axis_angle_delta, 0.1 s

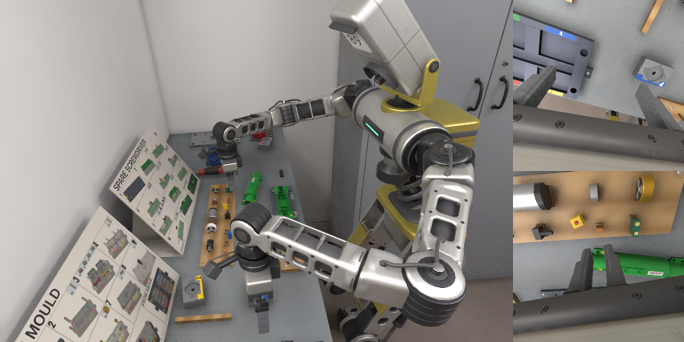R 486 -258 81, -1 0 -100, 5 -100 0, 17. L 465 297 153, 0 0 -100, 0 -100 0, 110. Base. Camera 496 766 758, -8 -85 -52, -99 14 -7

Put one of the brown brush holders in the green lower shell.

right position: 1.7 -0.6 -1.3; rotation: 0.02 -0.06 -1.00 8.0
left position: 0.0 0.0 0.0
base: 0.0 0.0 0.0
